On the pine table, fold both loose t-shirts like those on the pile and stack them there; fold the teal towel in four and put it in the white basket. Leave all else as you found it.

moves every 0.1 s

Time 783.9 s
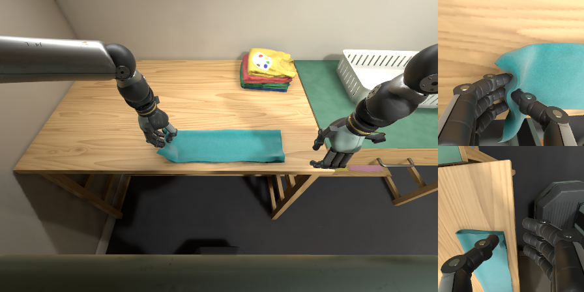C556 R574618325487599510498510401036t500473645i523526647m500526647r477526647e636532268 L452635352514599500599486499006t500509642i523490645m500485646r477491645e391531307 E500555

L504484499500500502500m500508497
L504485499i500503499m500509497r500503499
L504486500500500501500
L503488500t500492496i500504499
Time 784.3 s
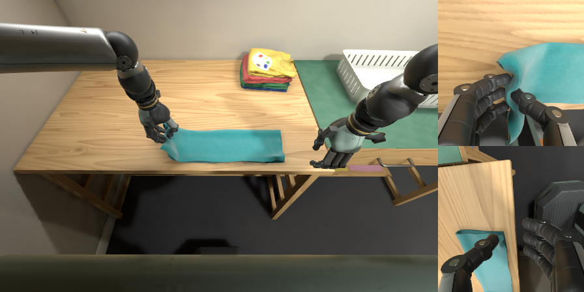C556 R574618325487599510498510401036t500473645i523526647m500526647r477526647e636532268 L454628352512599500599488499006t500509642i523491645m500485646r477492644e393528307 E500555

L503489500500500501500
L502493499
Lt500491496
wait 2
Lm500510497
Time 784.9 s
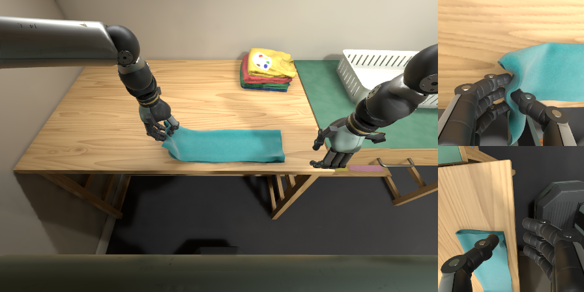C556 R575618325487599510498510401036t500473645i523526647m500526647r477526647e636532268 L455626352511599500599489499006t500508642i523492645m500485646r477492644e394526307 E500555

L500498499
L504493499
L509487499
L511483500501500501500
